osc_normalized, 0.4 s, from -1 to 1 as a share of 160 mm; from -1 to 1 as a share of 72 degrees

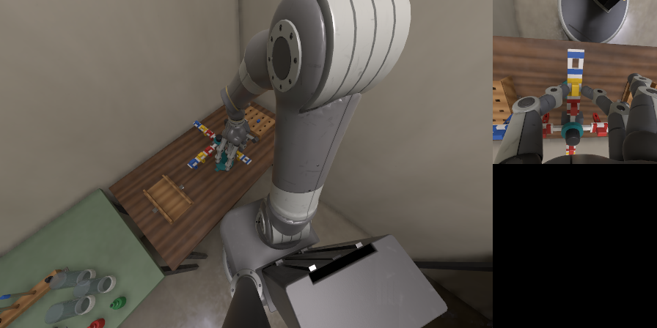R 425 13 240, -6 4 -100, -47 88 7, 21, tips 0 -22 176, 30 101 173, 0 22 177, -30 100 173. Base. Camera 3 133 869, 47 -18 -86, -36 -93 0

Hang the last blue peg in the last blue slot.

[0.000, 0.000, 0.043, 0.000, 0.000, 0.000, 0.64, 0.000, 0.000, 0.000, 0.000, 0.066, -0.053, 0.000, 0.000, 0.007, 0.000, 0.074, -0.052, 0.000, 0.000, 0.000]
